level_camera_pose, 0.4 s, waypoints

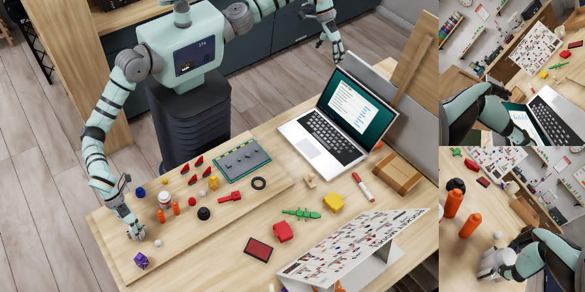R -314 1164 537, 2 100 -2, 62 -3 -78, 29, tips 13 19 104, 18 61 105, 3 61 104. L 365 849 1044, 0 100 0, -56 0 83, 81, tips 13 10 103, 18 -89 104, 3 -90 105. Base. Camera 1254, -2 80 60, 100 2 0
R422791384502600498562497422029t500500500i500500500m500500500 L591712511500600500444500583081t500500500i500500500m500500500 B500500500

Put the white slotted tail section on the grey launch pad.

R424780386502600498564497423014t502515496i499487497m500495499
